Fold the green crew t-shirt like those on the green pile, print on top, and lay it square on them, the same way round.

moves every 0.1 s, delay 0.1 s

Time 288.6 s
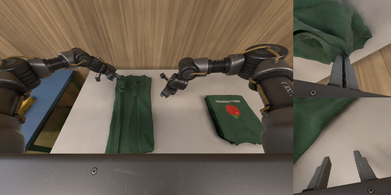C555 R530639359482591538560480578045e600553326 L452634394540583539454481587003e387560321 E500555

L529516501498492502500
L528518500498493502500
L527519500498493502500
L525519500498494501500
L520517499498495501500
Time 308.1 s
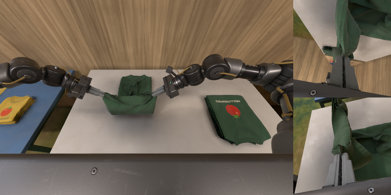C555 R508604334419559497497500600003e622557312 L442604334581559497505499600002e350551284 E500555

R499478522500503502500e497485504 L500478523500497498500
R499484516e497490503 L500484516500498498500
R500491509e498493502 L500491509
R500497503500501500500
hold
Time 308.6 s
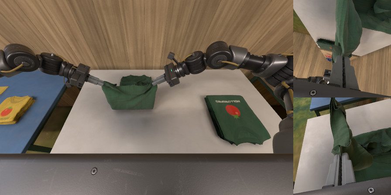C555 R508596343418557500500500600003e621552313 L442596343582557500501499600002e352549287 E500555

hold
hold
hold
hold
hold
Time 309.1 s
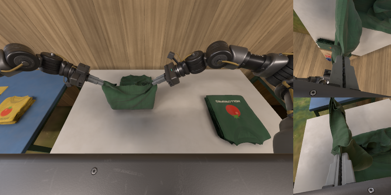C555 R508596343418557501501500600003e621552313 L442596343582557500501499600002e352549287 E500555

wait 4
R503498503 L499498503500499500500
R505496508500501501500 L498496508500498500500
R507494515500503501500 L497495515500497499500
R507496519500503501500 L497496520500497499500e505497508
R506500523500503501500 L497500523500497499500e505496511
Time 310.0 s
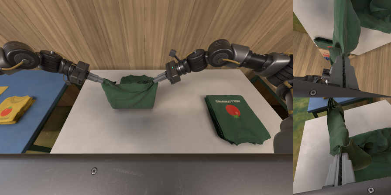C555 R511594348418557503504500600003e622552313 L441595348583556502498500600002e353548289 E500555

R504505524500503500500 L498504524500497500500
R502510523500503500500 L499509522500497501500
R501513520500503499500 L500513520500497501500
R501516518 L500516518500497501500
R501517516500502499500 L500517517
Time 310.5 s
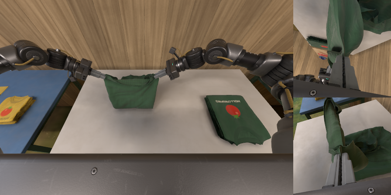C555 R512599359418557506508500600003e619554315 L441599359582557506493500600002e357549295 E500555

R500519515500502500500 L500519516500498500500
R500519514500502500500 L500520514500498500500
R501517511500502500500 L500517510500498501500
R500512507 L499512507
R500507503 L500506503
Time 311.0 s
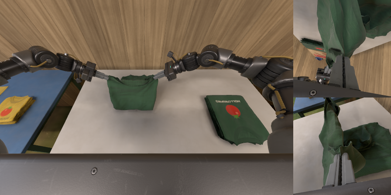C555 R512608365418557508511501599003e616559317 L440608365581558508490500600002e361553299 E500555

hold
L500500500
hold
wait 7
R501503504500501499500 L500503504500498500500
R501508509500503499500 L500507509500497500500
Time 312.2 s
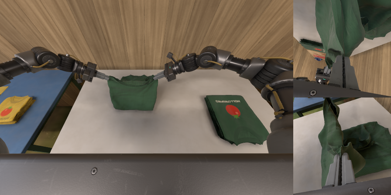C555 R512608365418557509511501599003e615559317 L441609366581558508490500600002e361553300 E500555

R500513515500504499500 L500513515500496501500
R500517520500505499500 L499517520500495501500
R500518522500506499500e489505506 L500519522500494501500
R501519522500506498500 L500519522500493502500
R500518522500506498500 L500518522500493502500
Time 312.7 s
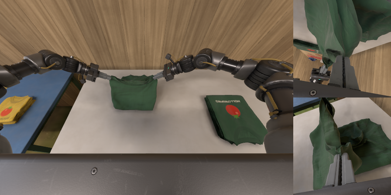C555 R512616374421559515519501598003e611562319 L441616374580558514482500598002e366558304 E500555

R500519521500506498500 L499518521499494502500
R501519521500507499500 L500518522500494501500
R501519522500507499500 L500519522500494502500
R501519522499508498500 L500520522500492502500
R500518522499509498500 L500519522499491502500
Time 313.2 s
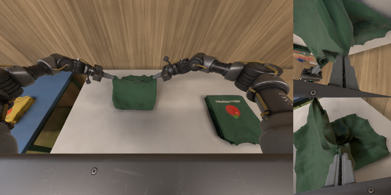C555 R513626385424561523529500596003e604567322 L441626385576561522472500596002e372563310 E500555

R501519522499511497500 L499519522499488502500
R501520522499513497500 L499518523499487503500
R500519522499514496500 L499519522498486504500
R500520522498514496500 L500519522498485504500
R500520522498514496500 L500520522498485504500
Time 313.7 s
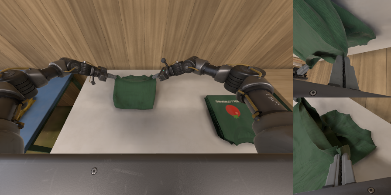C555 R513636397435566537550501587003e596572324 L440636398566566537451501587002e378569314 E500555

R501519521498514497500 L500520521498486503500e515508509
R500516517499512497500 L500516518499489503500
R500512512499509498500 L500511513500491502500
R500506507500505499500 L501505506500495501500
R500501502
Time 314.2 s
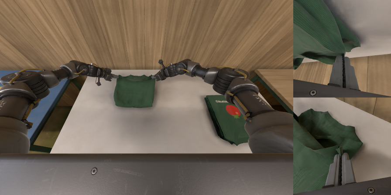C555 R513643404444570546564501577003e588576325 L441643405556569546436500577002e384572316 E500555

L500499500
hold
hold
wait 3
L500499501
hold
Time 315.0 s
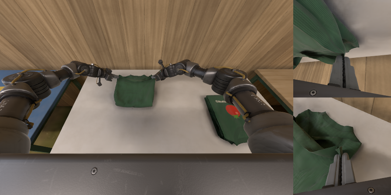C555 R513643405445569546565501576003e588576325 L441643405556569546436500577002e385572317 E500555

hold
hold
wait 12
R500502503500503499500 L500502502499497501500
R500504506499506499500 L500504505499494501500
R498508509498510499500e487501503 L501507509498490501500
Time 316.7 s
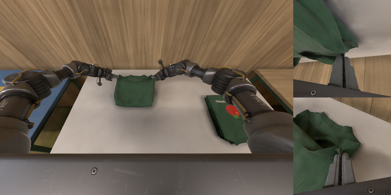C555 R513644406447570548568500574003e587577326 L441644407553570548433500575002e385572317 E500555

R498510511498513498500 L501510511498487502500
R498511512498515498500 L502511512498485502500
R499510512498515498500 L501511512498484502500
R499511511498515498500 L501511512498484502500
R498511511498515498500 L501511511498485502500
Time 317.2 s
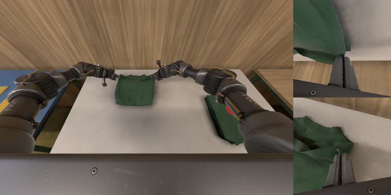C555 R512649412462573556583501556003e577578327 L441649412538573556417500556002e391576320 E500555

R498512511498516498500 L501512511498485501500
R499512511498516499500 L501512511498485501500
R499512510498515499500 L500512510498485501500
R499512510499514499500 L501511510499485501500
R499509508499512499500 L501509508499487501500
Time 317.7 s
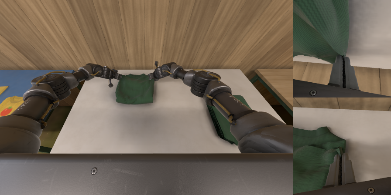C555 R512655417479576561595501532003e562582327 L442655418522576561406500533002e401580322 E500555

R499507505499509499500 L501507506499491501500
R499503503 L500504503
R500501501500502500500 L500502500500498500500
hold
hold
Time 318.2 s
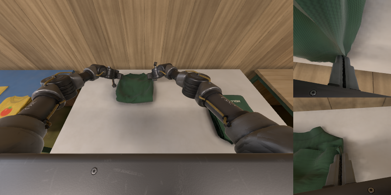C555 R511657419484577562597501524003e555582326 L442657419516576563403500525002e405582323 E500555

hold
hold
hold
R500500500
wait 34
L500499501
hold
R500499500e503500502 Le498499502
Re506503503 Le495501502
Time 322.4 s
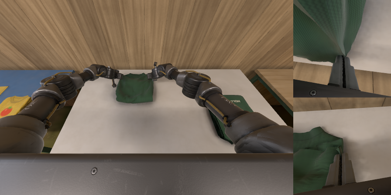C555 R511657419484577562597500524003e556582326 L442656419516576563403500525002e405581323 E500555

Re509506504 Le493505501
Re510508504 Le493507501
Re510509504 L500499500e493508501
Re509509504 Le493509501
Re508509504 Le493509501
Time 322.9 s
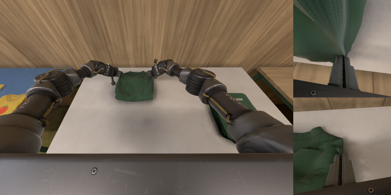C555 R512649419484577562597500524003e560578328 L442649419516576563403500525002e401577324 E500555

Re507510504 Le494510501
Re506509503 Le495509501
R500500500e505508503 Le496508501
Re503507502 L500500500e497506501
Re502505502 Le498505501
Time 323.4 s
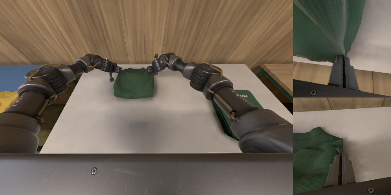C555 R511640419484577562597500524003e564573330 L442639419516576563403500525002e398572324 E500555

R500500500
hold
hold
hold
R500500500
L500500500
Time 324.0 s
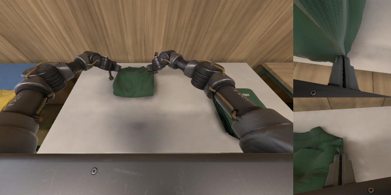C555 R511637419484577562597500524003e564572330 L442637419516576563403500525002e398570324 E500555

R500494500501497500500 L500495500500503500500
R500487499501493500500 L500487499501507500500
R501477499502488501500 L500477498502513499500
R501470497503484502500 L500471497503516498500
R501466496504482502500 L499467496503518498500
R500466494504481502500 L500467494503519498500
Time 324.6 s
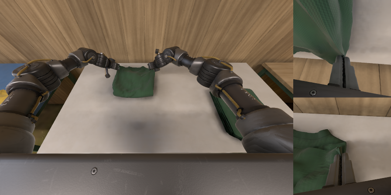C555 R512626418470574560590500544003e575567330 L442626418530574560411500545002e392564323 E500555

R500466494503481502500 L500466494503519498500
R501466492503482502500 L500467492503519498500
R501465490503483502500e522482498 L499465490503518498500
R501464487504484503500e525480497 L499463487504517497500
R501464484504485504500e524484497 L499463484504515496500
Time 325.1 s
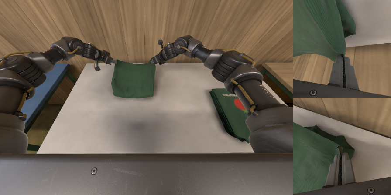C555 R512611414452570553574500567003e587558329 L442611414549570552427500569002e384556320 E500555

R501466481503485504500e524488494 L500465481503514496500
R501466479502486504500e522489494 L499466480503514496500
R501467478503486504500e522487494 L499467478503514496500
R500468476503487504500 L500469476502514496500
R500468475502487503500 L500468475502513497500
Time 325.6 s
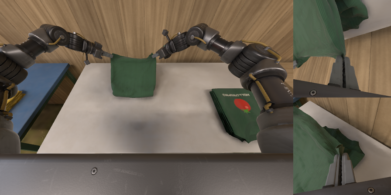C555 R512593404436563543556500583003e598551326 L441593405565563542446500584002e376549314 E500555

R501470474501488503500 L500470474501512497500
R501471473501489503500 L500471473501511497500e486484488
R500474471501490502500 L499473471501510497500
R500474471501490502500 L500475470501510498500
R500479475500492502500 L500479474500508498500
